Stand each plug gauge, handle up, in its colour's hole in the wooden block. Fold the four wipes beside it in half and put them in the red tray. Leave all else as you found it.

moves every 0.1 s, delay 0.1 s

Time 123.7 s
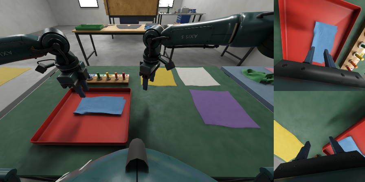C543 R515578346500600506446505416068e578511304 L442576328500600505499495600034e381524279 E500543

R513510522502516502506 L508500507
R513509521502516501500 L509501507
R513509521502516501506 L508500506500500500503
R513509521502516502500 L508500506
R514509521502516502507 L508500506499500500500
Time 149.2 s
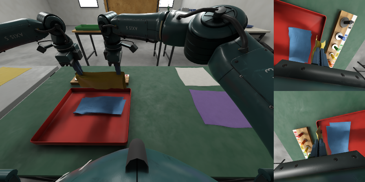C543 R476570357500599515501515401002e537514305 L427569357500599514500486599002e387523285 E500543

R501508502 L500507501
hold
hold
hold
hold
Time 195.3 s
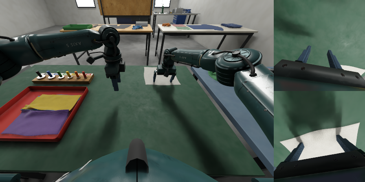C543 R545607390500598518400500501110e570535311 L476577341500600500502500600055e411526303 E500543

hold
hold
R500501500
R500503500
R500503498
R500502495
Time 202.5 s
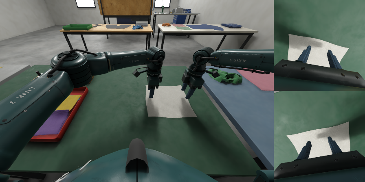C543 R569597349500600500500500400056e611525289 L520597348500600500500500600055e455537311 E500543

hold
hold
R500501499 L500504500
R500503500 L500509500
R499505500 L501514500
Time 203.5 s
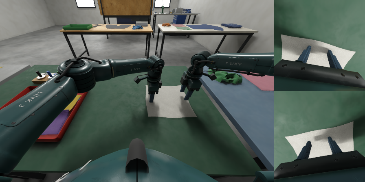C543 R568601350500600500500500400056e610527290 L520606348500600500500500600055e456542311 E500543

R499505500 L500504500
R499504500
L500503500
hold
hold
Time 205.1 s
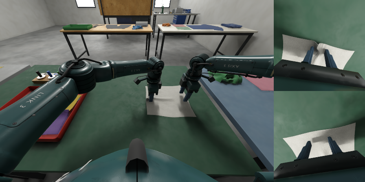C543 R568604350500600500500500400056e610528291 L520607349500600500500500600035e456543311 E500543

L500502499500500500500
L500502499500500500493
hold
hold
hold
L500502500500500500493
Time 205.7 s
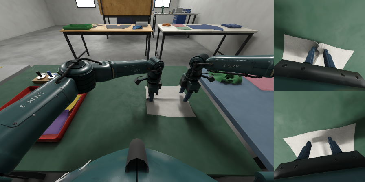C543 R568604350500600500500500400056e610528291 L521607348500600500500500600029e456543311 E500543

hold
hold
hold
L499502500499500500493
hold
L500502500500500500500
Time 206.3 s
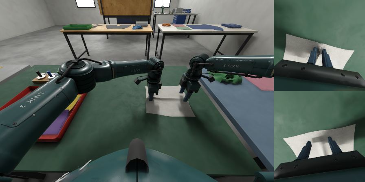C543 R568604350500600500500500400056e610528291 L520607348500600500500500600016e456543311 E500543

hold
L500502500500500500494
hold
L499502500500500500497
hold
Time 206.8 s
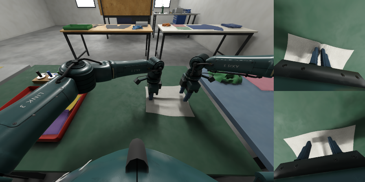C543 R568604350500600500500500400056e610528291 L521607348500600500500500600006e456543311 E500543

L499502500500500500497
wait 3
L499503501500500500497
hold
hold
R500504499
R500507498
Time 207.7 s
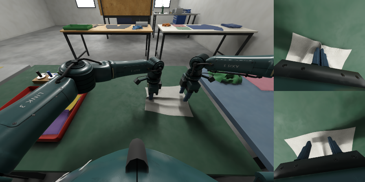C543 R568604350500600500500500400056e610528291 L521607348500600500500500600002e456543311 E500543

R500508498
R500508499
R501507500
R501505501
R500503501
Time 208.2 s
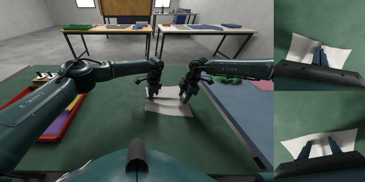C543 R568608349500600500500500400056e610529291 L521607348500600500500500600002e456543311 E500543

R500502501500500500497
hold
hold
R500502500
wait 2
R500502500499500500493
hold
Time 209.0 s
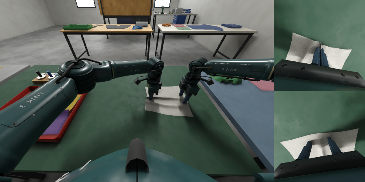C543 R568608349500600500500500400053e610529291 L521607348500600500500500600002e456543311 E500543

hold
hold
R500502500500500500493
hold
hold
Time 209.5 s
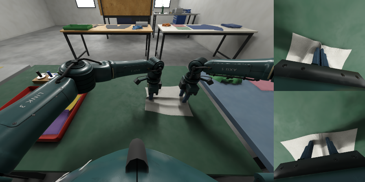C543 R568608349500600500500500400040e610529291 L521607348500600500500500600002e456543311 E500543

hold
R500502500499500500494
hold
hold
hold
R500502499500500500493
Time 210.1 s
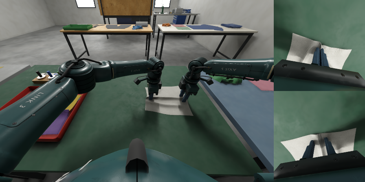C543 R568608349500600500500500400034e610529291 L521607348500600500500500600002e456543311 E500543

hold
hold
hold
R501502500499500500493
hold
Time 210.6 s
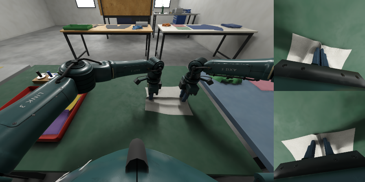C543 R568608349500600500500500400023e610529291 L521607348500600500500500600002e456543311 E500543

R500502500
hold
R500502500500500500493
hold
hold
hold
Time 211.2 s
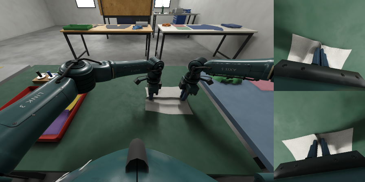C543 R568608349500600500500500400014e610529291 L521607348500600500500500600002e456543311 E500543

R500502500500500501495
hold
hold
hold
R501502500499500500497
hold
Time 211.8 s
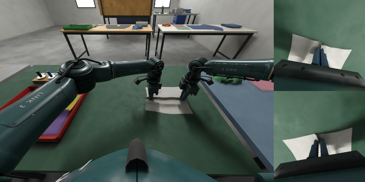C543 R568608349500600500500500400008e610529291 L521607348500600500500500600002e456543311 E500543

R500502500500500500497
hold
hold
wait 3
R501499500 L499499501
R501495500 L499495501
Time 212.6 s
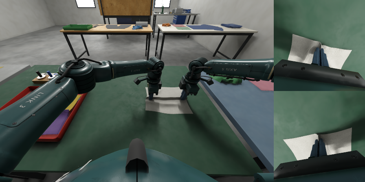C543 R568608349500600500500500400002e610529291 L520607348500600500500500600002e456542311 E500543

R501489500 L499490500
R500485499e500490498 L499485500
R500482500 L499481500
R501479500 L499479500
R501475500 L499475500
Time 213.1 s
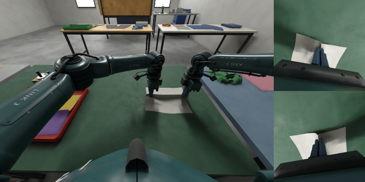C543 R568599349500600500500500400002e611525289 L520599348500600500500500600002e454538311 E500543

R501472500 L499472500
R501471500 L500470501
R501471500 L500471501
R501470500 L499471500
R501470500 L499471500
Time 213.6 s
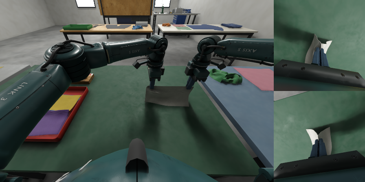C543 R568584349499600500500500400002e611521287 L520584348500600500500500600002e455531310 E500543

R501471499 L499471500
R499472499500501499500e496486498 L498472500500501501500
R494476497 L492475497
R488480494 L485479493
R481483491 L479483491499500500500
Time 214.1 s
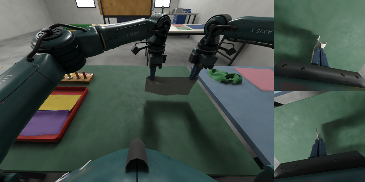C543 R566569348500600500499500400002e610515286 L518569347500600501501499600002e454523309 E500543

R478486489 L476487489
R475491486499500499500 L473491487
R472495483 L470495484
R469498482499500500500 L467498482498500500500
R468500481498500500500e489491505 L466500481
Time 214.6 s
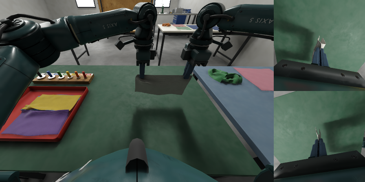C543 R553563340500600500499500400002e607510287 L504563340501600500502500600002e438519309 E500543

R468501480 L466501480498500501500
R468501480498500500500 L466501480498500501500
R468501480 L466501480498500501500
R468501480498500499500 L466501480498500501500e466497487
R468501480 L466501480498499501500e466491483
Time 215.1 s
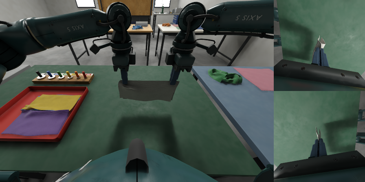C543 R535563329500600497499497400002e600506291 L486563329501600497502503600002e418520305 E500543

R468501480498500500500 L466501480498499501500e466492481
R469501480 L466501480498500501500
R469501480 L466501480
R468501480498500499500 L466501480498500501500
R468501480e474492507 L466501480
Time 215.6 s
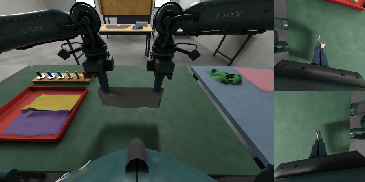C543 R517563318500600494499494400002e589502295 L468563318500600495501505600002e400518295 E500543

R469501481498500500500e475492505 L466501481498500501500
R471501483 L468501483497500501500
R474501487498500500500 L472501486
R478501490 L475501490498500501500
R484501493 L481500494
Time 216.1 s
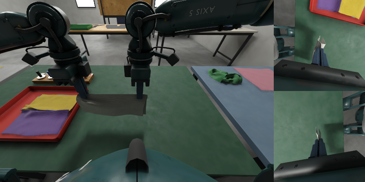C543 R499563309499600491499491400002e573499299 L451563309500600491501509600002e384522281 E500543

R489501496499500499500 L487500496498500501500
R495501498 L492501497
R499501499499500500500
hold
hold
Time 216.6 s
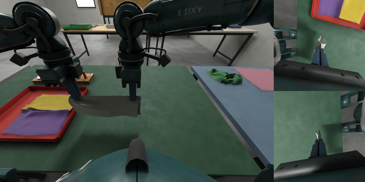C543 R496563308499600490499490401002e570499300 L447563308500599490501510599002e382523279 E500543

hold
B500502500
B499505500
B499509500
B499512500
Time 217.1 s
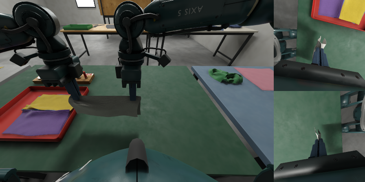C543 R496563308499599490499490401002e570499300 L447563308500599490501510599002e382523279 E500543

B498516500
B497519500
B497522500
B497525500
B497528500
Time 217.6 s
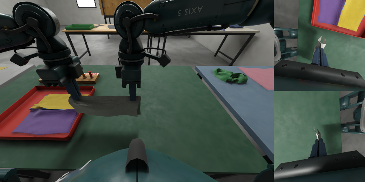C543 R496563308499599490499490401002e570499300 L447563308500599490501510599002e382523279 E500543

B497530500
B496532499
B496534499
B496535500
B496536500
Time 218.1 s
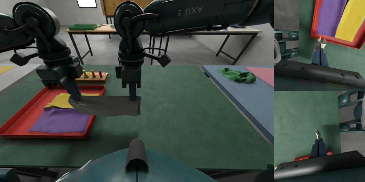C543 R496563308499599490499490401002e572499300 L447563308500599490501510599002e384523279 E500543

B495537500
B495538500
B496538500
B496537500
L499501501 B496537500
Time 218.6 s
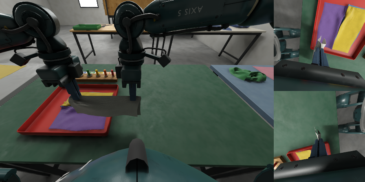C543 R496563308499599490499490401002e572499300 L448563308500599490501510599002e384523279 E500543

B495536499
B496534499
B496533500
B496531500
B496529500
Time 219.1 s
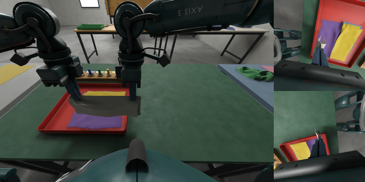C543 R496563308499599490499490401002e572499300 L447563308500599490501510599002e384523279 E500543

B497526500
B498523500
B498520500
B498518500
B498514500
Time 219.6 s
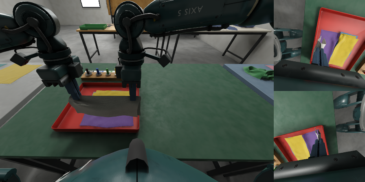C543 R496563308499599490499490401002e570499300 L448563308500599490501510599002e382523279 E500543

B498511500
B499507500
B500503500
hold
hold
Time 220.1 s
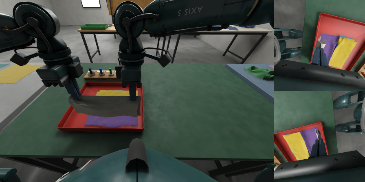C543 R496563308499599490499490401002e570499300 L448563308500599490501510599002e382523279 E500543

hold
hold
R500500500500500500500 L500500500500500500500
hold
hold
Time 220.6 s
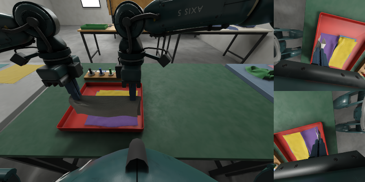C543 R496563308499600490499490400002e570499300 L448563308500599490501510599002e382523279 E500543

hold
hold
hold
hold
hold
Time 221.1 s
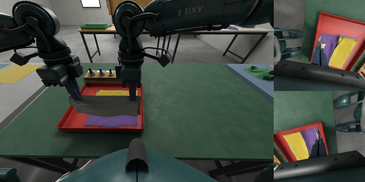C543 R496563308499600490499490400002e570499300 L448563308500599490501510599002e382523279 E500543

hold
R499504499 L498504499
R498508497499500499500 L496508497499500500500
R497513495498500499500 L494512495498500500500
R495516494497500499500 L493515494497500501500
R495517493497500499500 L493516493497500501500
R496516494497500500500 L493517493497500501500
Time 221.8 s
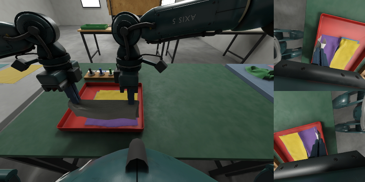C543 R494568306500599488499488401002e568501301 L446567306500599488501512599002e380525277 E500543

R498516495 L495516495
R499516497498500499500 L497515497498500501500
R500515498498500499500 L498515498
R501514499498500499500 L498514499499500500500
R502514501498500500500 L498513502498500500500
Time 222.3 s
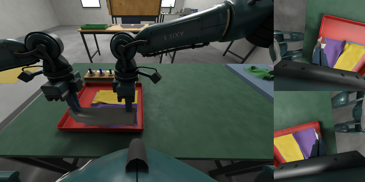C543 R492576304500599484499484401002e565506304 L444576304500599484501516599002e378529276 E500543

R502514504498500500500 L499513504497500501500
R502512507497500499500 L499513506497500501500
R502511508497500499500 L499512508497500501500
R501511509496500500500 L499511510497500501500
R502511510496500500500 L499511511496500501500
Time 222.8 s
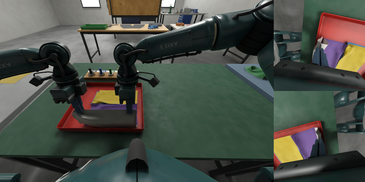C543 R492582307499598480498480402002e565510306 L444582307500598480501520598002e380531278 E500543

R502511511496499499500 L499511511496500500500
R501510512495499499500 L499510512496500500500
R501510512495500499500 L499510512495500501500
R502511513495500500500 L499511513495500501500
R502511513495500500500 L499511513495500501500
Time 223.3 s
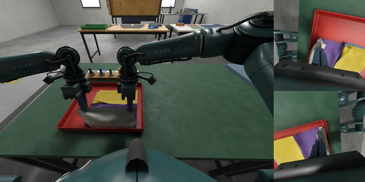C543 R492587313500596472499472404002e563517309 L444587313500596472501528596002e383534283 E500543

R501511513495500500500 L499511513495500501500
R501512513494500499500e491511503 L499512513495500501500
R501512513494500499500 L499512513495500501500
R501512512495500500500 L498512513495500500500
R502512512496499500500 L499513512495500500500
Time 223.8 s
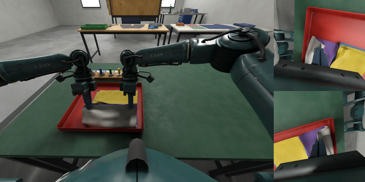C543 R492593321499593462498462407002e559524311 L444592320500593463501537593002e389536289 E500543

R502513512496499500500 L499513512495500501500
R501513512495500500500 L499512512495500501500
R501511512496500499500 L499511511
R502510510 L499510510498501501500
R501508507499500500500 L499508507
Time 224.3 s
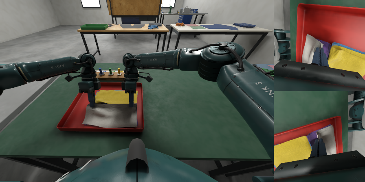C543 R492598327499589455499455411002e554532312 L444598327500589455501545589002e395540295 E500543

R502507506 L499507505499500501500
hold
hold
hold
R501501500499499499520 L498501500500500500520
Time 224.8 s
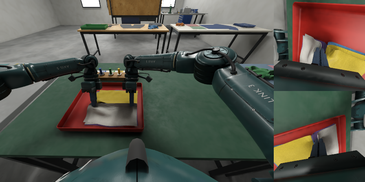C543 R493601330499589454499454411002e553534312 L444600329500589454501546589002e397541297 E500543

hold
R500502499500500500500
R500501499
L501501500
hold
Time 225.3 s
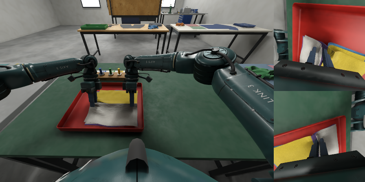C543 R493601330499589454499454411016e553534312 L444601329500589454501546589022e397541297 E500543

hold
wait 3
R500499501 L500499502
R500497503501500500500 L500497503501500500500
R500495505502500500500 L500495505502500500500
R500494506503500500500 L500493506503500500500
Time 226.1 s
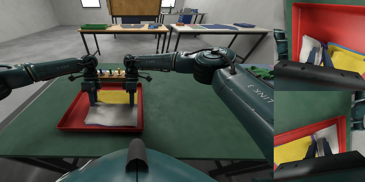C543 R493600331499589455499455411022e552533312 L444600330500589455501545589022e397540297 E500543

R500492506504500500500 L500492506504500500500
R500489505504500500500 L500490505504500500500e498490498
R500488505505500499500 L500487505505500500500
R500487505506500499500 L500486505506500500500
R501485503507500500500 L501485504507500500500
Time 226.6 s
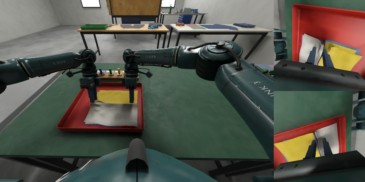C543 R493595334500593462499462407022e553528311 L444594334500593462501538593022e396536296 E500543

R503483503507500500500 L503484503507500500500
R506481502509500500500 L506480501509500500500
R508478500511500500500 L508478500511500500500
R509476499511500500500 L508477500511500500500
R509477499511500500500 L509476500511500499500
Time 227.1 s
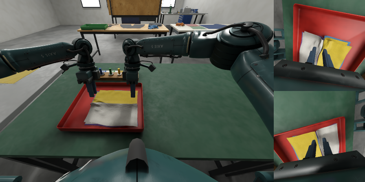C543 R495585335500597477499477403022e559519310 L446585334499597477501523597022e394531293 E500543

R509477500511500500500 L509476500511500499500
R508477500511500500500e512476489 L508477500511500500500
R507482500509500499500 L507482500509500500500
R505487500506500499500 L505487500506500500500
R503493500503500500500 L503493500
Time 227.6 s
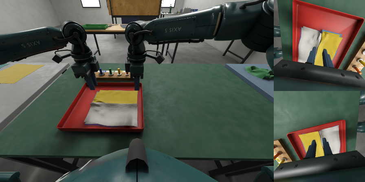C543 R500573335500600497499497400022e567507304 L451573335500600498501502600022e391526290 E500543

R501498500
hold
hold
R506498498500500500507 L494499499500501500507
R514496497500500500518 L488497497500502500518
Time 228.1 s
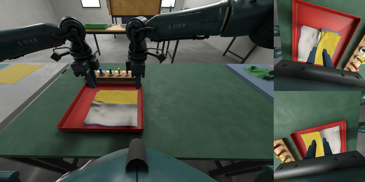C543 R501571334500600500499500400022e569505303 L451571334500600500501500600022e391525289 E500543

R523494495 L482493496500504500500
R529493493499500500520 L477492495500505500518
R531492492 L474492494500505500500
R530491492500500500513 L474492494500505500513
R530491493e527495485 L474491494500504500500
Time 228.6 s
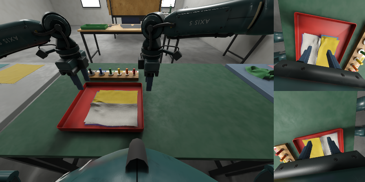C543 R515567331500600500499500400055e584503298 L439567332500600500510500600055e383526281 E500543

R531491493500500499513 L475491494500504500513
R531491492 L475492494500505500500
R531492492500500500513 L475492494500505500512
R531492493 L474492494500505501500
R531492493499500500512 L474492494500505501512
